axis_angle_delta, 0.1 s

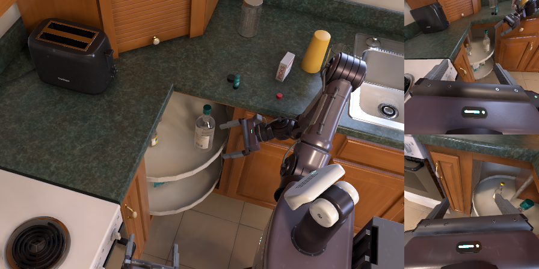R 319 -435 337, 87 26 -42, 33 -94 12, 110. L 408 46 462, 26 -91 -31, -94 -17 -29, 110. Camera 237 407 1494, 12 -59 -80, -96 -28 6

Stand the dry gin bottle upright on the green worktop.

right position: 0.5 -1.1 -1.9; rotation: 0.02 0.15 -0.99 9.6
left position: 0.0 0.0 0.0; rotation: -0.63 -0.77 0.05 0.1
